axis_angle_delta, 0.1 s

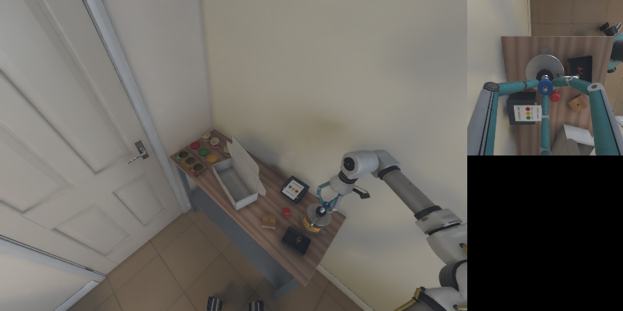R 539 -387 219, 0 0 -100, -34 94 0, 28, tips 0 -20 199, 18 10 199, -17 10 199. Base. Camera 114 -4 975, 68 6 -74, 8 -100 -1

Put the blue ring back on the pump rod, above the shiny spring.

position: 0.0 0.0 0.0; gripper: 3.6; thumb: 0.0 -0.5 0.0; index: 0.4 0.2 0.0; middle: -0.5 0.3 0.0
base: 0.0 0.0 0.0
